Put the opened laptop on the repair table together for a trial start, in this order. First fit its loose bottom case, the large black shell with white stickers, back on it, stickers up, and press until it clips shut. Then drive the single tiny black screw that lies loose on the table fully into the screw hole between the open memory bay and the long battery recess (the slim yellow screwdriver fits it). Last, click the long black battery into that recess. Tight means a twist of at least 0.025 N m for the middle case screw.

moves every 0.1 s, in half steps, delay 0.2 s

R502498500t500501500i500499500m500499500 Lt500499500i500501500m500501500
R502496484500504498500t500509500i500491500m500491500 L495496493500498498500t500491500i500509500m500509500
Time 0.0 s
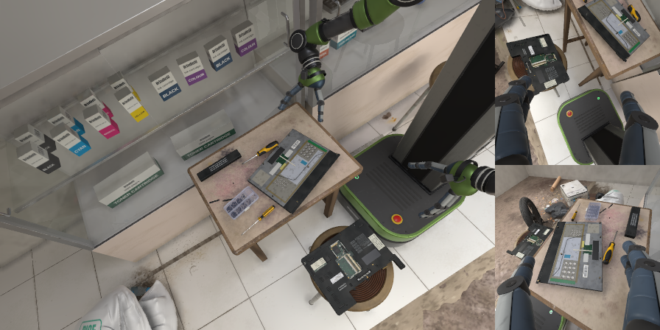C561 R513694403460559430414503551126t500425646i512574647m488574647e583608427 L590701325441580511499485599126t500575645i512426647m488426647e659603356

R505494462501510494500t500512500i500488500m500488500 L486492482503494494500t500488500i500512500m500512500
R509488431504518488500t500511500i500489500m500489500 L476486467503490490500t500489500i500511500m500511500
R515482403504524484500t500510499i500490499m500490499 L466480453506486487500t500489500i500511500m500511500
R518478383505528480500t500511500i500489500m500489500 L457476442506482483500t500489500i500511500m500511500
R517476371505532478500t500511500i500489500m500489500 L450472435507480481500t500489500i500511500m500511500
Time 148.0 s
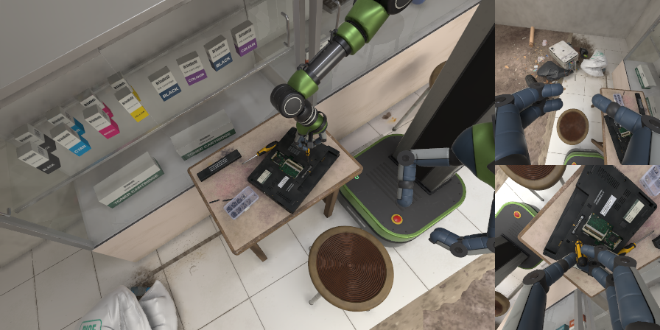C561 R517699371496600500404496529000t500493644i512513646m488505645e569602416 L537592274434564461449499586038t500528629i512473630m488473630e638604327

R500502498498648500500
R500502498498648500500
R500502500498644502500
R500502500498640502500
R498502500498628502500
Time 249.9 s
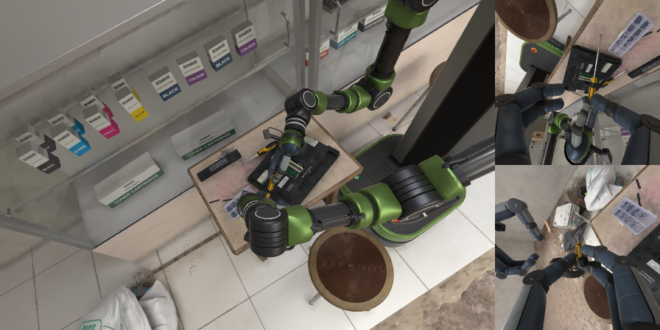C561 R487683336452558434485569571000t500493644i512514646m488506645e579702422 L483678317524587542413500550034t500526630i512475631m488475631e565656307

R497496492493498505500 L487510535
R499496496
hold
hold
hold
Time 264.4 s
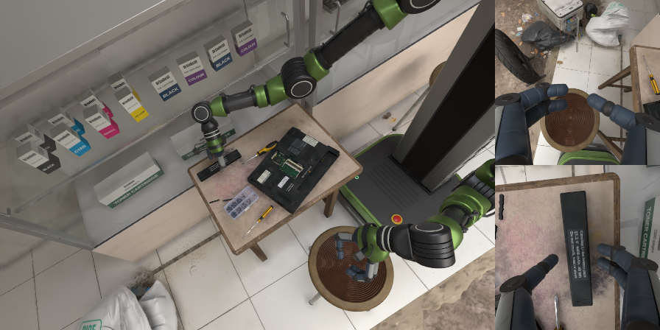C561 R425735383480597488449500586058t500462646i512537646m488537646e512665416 L532699273444576467448499585025t500522630i512480631m488480630e632702322

R502512500 L527488477
hold
hold
hold
hold
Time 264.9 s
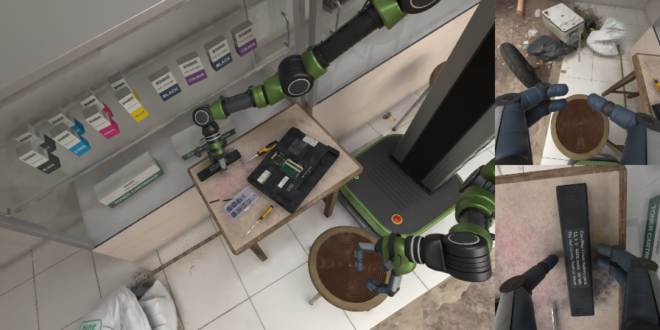C561 R425739383481597488449500586057t500462646i512537646m488537646e511664416 L538696267439571464449500586025t500522630i512480631m488480630e634702323

Rt500505500i500495501m500495501
hold
Rt500505500m500495500
Rt500505500i500495500m500495500
Rt500505500i500495500m500495500
Rt500505500i500494500m500495500 L502498500
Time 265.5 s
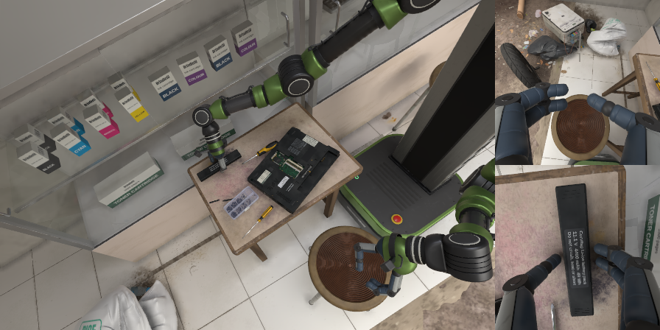C561 R425739383480597489449500586048t500468646i512532647m488534647e511664416 L538696267439571464449500586025t500522630i512480631m488480630e634702323

Rt500505500i500494500m500495500
Rt500505500i500494500m500495500
Rt500500499i500499500m500495500
Rm500495500
Rm500495500
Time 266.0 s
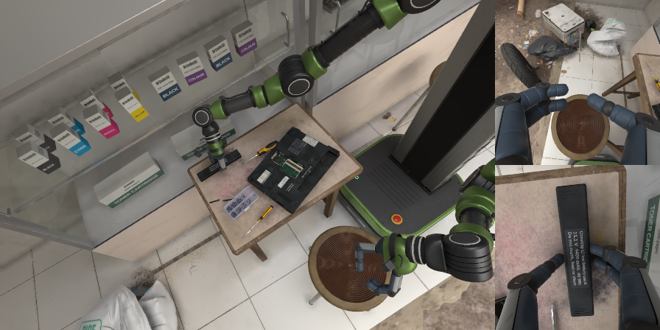C561 R425739383480597489449500586039t500472646i512527647m488531647e511664416 L538696267439571464449500586025t500522630i512480631m488480630e634702323

Rm500495500
Rt500499500m500495500
Rm500495500
Rm500495500
Rm500495500
Rt500505499i500494498m500495499
Rt500514497i500488497m500489497
Rt500521493i500483494m500483494
Ri500483495
Rt500520494i500482495m500482495
Rt500519494
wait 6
R504496501 L502496500
R504486501e500488500 L502484500e496486497
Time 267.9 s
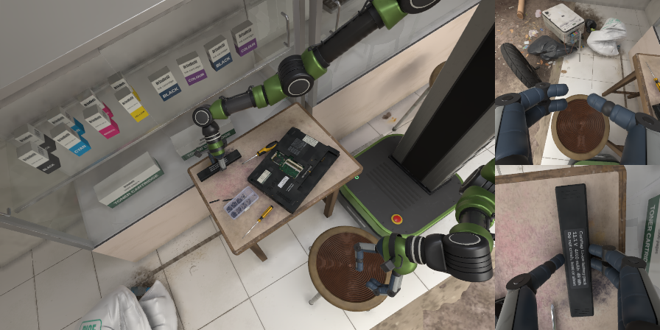C561 R425739383480597489449499586034t500473644i512525647m488525646e511664416 L538696267439571464449500586025t500522630i512480631m488480630e634702323

R504468501e500470500 L502468500e496470497
R502446500t500517494i500484495m500485495e500456500 L502448500e495454495
R502430500t500520493i500482494m500483494e502450500 L504436501e493446493
R504430501e502448500 L504438501e495446495
R502436500e500446500 L502442500e497446496
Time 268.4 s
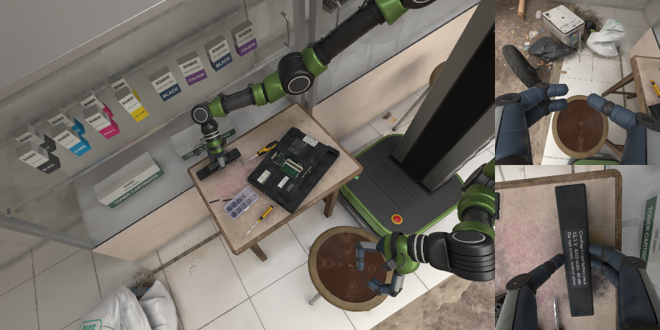C561 R425732383481597488449500586034t500473644i512525647m488525646e511659416 L538689267439571464449500586025t500522630i512480631m488480630e634696322

R502448500e496442499 L502454500e500448500
R502466500e494448499 Le504458503
Re494464497
hold
hold
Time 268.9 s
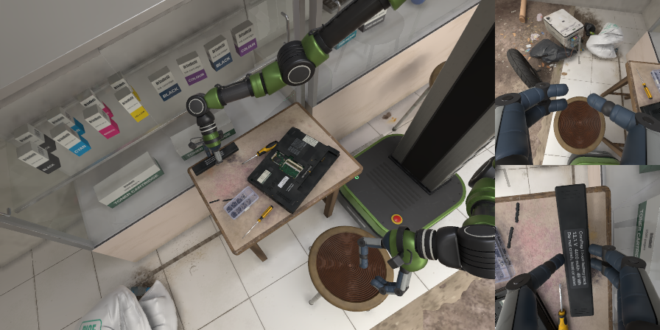C561 R425724383481597488449500586034t500473644i512525647m488524646e511651416 L538681267439571464449500586025t500522630i512480631m488480630e634688323

hold
R521494495
R544494490502498502500
R579496482504494503500
R604496478504492503500
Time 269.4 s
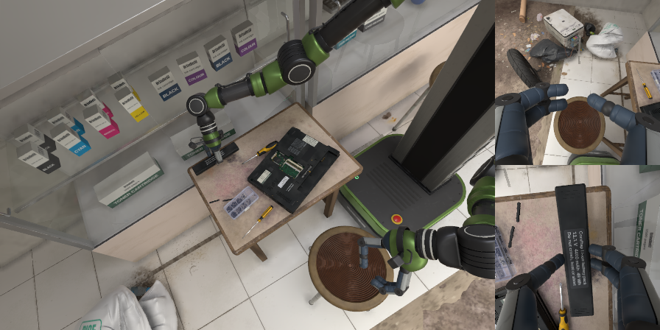C561 R426723383480597488449500586034t500473644i512525647m488524646e512650416 L538681267439571464449500586025t500522630i512480631m488480630e634687323

R625496474504490503500
R635496472503490504500
R641496471503488504500
R643496469506488503500
R643496469506488503500
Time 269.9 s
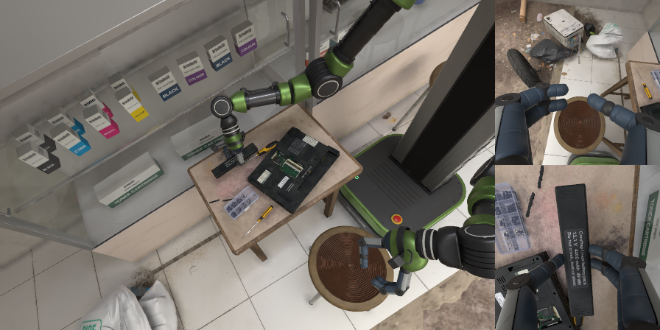C561 R449723378478597490444496583034t500473644i512525647m488524646e533670416 L538681267439571464449500586025t500522630i512480631m488480630e634687323

R643496469506490503500
R643496469504488503500
R643496469504488503500 L502498500
R641498469504488503500
R641498469504488503500
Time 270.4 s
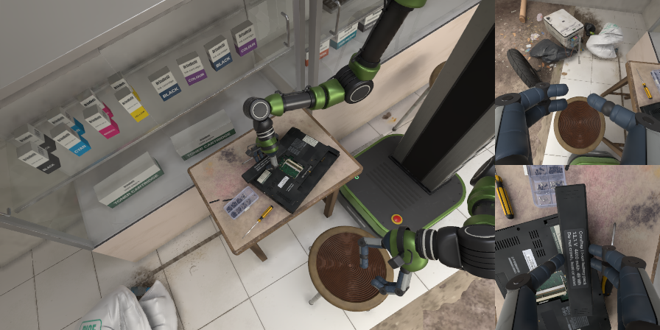C561 R478723371477597492437492578034t500473644i512525647m488524646e558683417 L538681267439571464449500586025t500522630i512480631m488480630e634687323

R641498471504490503500
R641496471504490503500
R637498472504490503500
R631498473504490503500
R612508477504490503500
